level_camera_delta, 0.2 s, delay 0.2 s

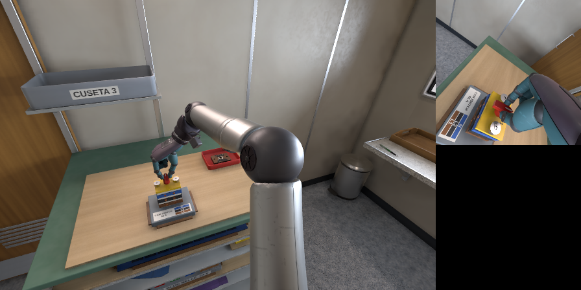R -174 474 533, -5 100 -2, -95 -5 -30, 1, tips 15 36 124, 16 59 126, 7 45 63, -10 42 56, -22 42 51. Base. Camera 626, 0 55 84, 100 0 0

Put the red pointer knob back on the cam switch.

R500505500500501500499t502514495i503486495m500500500r499500501l500500500 B500500500
